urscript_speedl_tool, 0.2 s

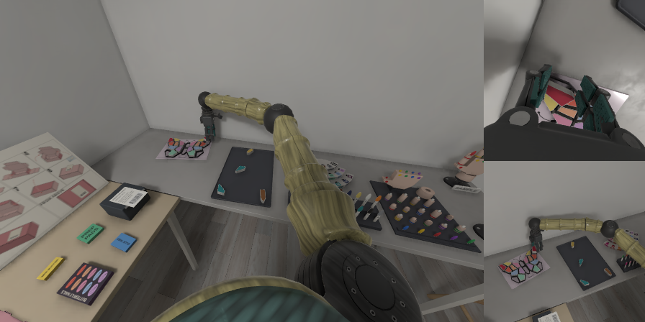R -202 528 920, 0 100 -1, -1 -1 -100, 55. Base. Head -39 39. Camera 1388, 0 62 78, 100 0 0

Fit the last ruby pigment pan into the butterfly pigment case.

speedl(in_tool([-0.009, -0.024, 0.022, 0.01, 0.00, -0.27]), a=5)
rq_move(150)
set_base([0.000, 0.000, 0.00])
set_head([0.00, 0.00])
